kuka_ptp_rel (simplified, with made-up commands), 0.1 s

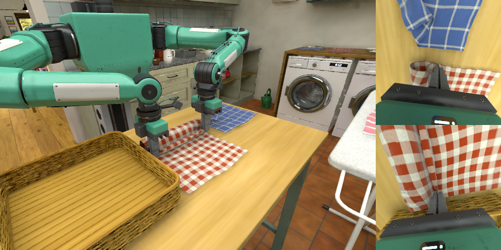R joints 82 36 -95 106 -99 82 -18, 545 -128 33, 0 0 -100, 100 -1 0, 2. L joints 87 33 -101 106 84 -78 -17, 542 111 32, -1 0 -100, 100 -1 -1, 2. Torso joints 582. Base. Camera 985 -371 380, -67 59 -46, 67 74 -3

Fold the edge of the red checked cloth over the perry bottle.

R: GRIP(0.0)
L: GRIP(1.1)
